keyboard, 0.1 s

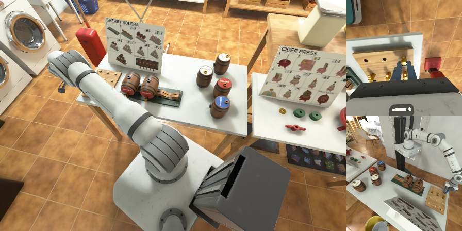R -569 782 629, 5 98 20, -97 1 23, 14. Base. Head -55 61. Camera 833, 0 87 49, 100 0 0

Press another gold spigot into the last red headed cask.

> r6 x14
